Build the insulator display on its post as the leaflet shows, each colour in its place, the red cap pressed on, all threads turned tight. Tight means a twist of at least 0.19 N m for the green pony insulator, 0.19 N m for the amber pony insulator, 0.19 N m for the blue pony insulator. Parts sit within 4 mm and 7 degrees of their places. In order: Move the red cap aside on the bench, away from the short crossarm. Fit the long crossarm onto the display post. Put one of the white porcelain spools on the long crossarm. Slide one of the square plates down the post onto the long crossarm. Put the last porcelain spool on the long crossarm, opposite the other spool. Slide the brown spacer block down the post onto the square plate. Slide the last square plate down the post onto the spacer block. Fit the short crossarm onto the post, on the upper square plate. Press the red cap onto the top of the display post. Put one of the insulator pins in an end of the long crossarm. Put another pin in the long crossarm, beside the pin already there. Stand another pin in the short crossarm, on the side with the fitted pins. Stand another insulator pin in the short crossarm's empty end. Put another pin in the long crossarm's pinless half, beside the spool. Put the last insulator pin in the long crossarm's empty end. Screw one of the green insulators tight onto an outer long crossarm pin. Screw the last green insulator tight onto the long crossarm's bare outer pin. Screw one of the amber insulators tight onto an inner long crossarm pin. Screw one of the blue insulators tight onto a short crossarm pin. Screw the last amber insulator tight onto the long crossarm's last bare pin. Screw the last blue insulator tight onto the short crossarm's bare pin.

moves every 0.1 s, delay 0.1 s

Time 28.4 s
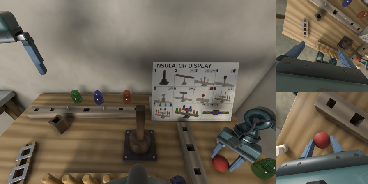C540 R579625294476594475432502573053e632540253 L425541314500600500596500528110e376517266 E500540

R500503500
R500507500
R500510500
R500509500
R500505500
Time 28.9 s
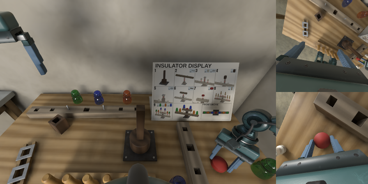C540 R579628294476594475432502573053e632541254 L425541314500600500596500528110e376517266 E500540

hold
hold
R500502501500500500513
hold
R500501500
hold
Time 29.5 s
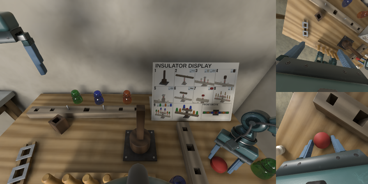C540 R579629294476594475432502573063e632541255 L425541314500600500596500528110e376517266 E500540

R499491501 L496506504500496500497
R498477502 L489517513500490500500
R487468510501503498504 L481530523500483500492
R471467524501508496500 L474541530500476500500
R457471535501511494500 L470547535500472500494
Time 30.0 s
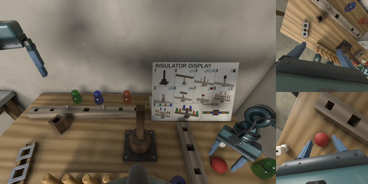C540 R577621295476594476433502574070e632540254 L421547319500600500592500540101e375520266 E500540

R451474540501512493500 L469550538500470500500e499512505
R450478541502513493505 L469550538500470500495e501510507
R449481542502514493500 L468550537500470500500
R448485542502514494500 L468550537500470500494
R448488543503513494500e452485548 L469550538501470500500
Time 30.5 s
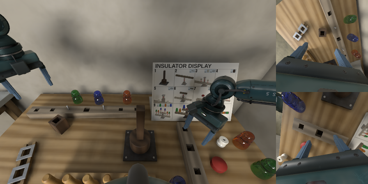C540 R553608315484597483452507587075e619533281 L405573337500600499560501580090e375527269 E500540

R448492543504513494500 L469550538501470501495
R447494544504514494500 L470549538501471501500
R447497544504514495500 L473544534500474500497
R447499544504513495500 L478537528501478500500
R448500543504513495500 L486524519501485500500
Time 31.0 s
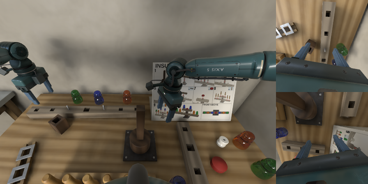C540 R526604338492599491475506597075e590528303 L389598356500600499513501599076e382535282 E500540

R448501543504513495500 L494510510
R453500540505512496500
R462501532504510497500
R476500522503506498500
R490501511502503499500 L500500500
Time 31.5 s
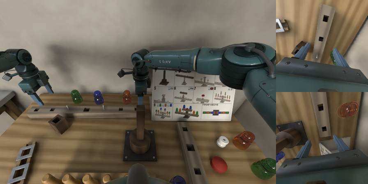C540 R501604358499600498497502600075e557533311 L385604361500600500500500600076e385538287 E500540

hold
hold
hold
hold
R500500500
B499505500
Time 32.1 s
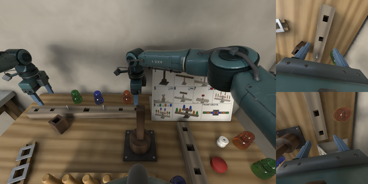C540 R498604361500600500500500600075e552534311 L385604361500600500500500600076e385538286 E500540

B498513500
B498521500
B498523500
B498520500
B499512500
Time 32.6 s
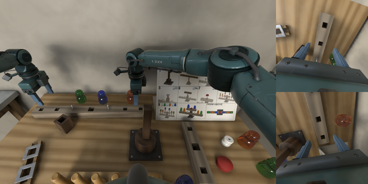C540 R498604361500600500499500600075e553534311 L385604361500600500500500600076e386538286 E500540

hold
hold
hold
hold
hold
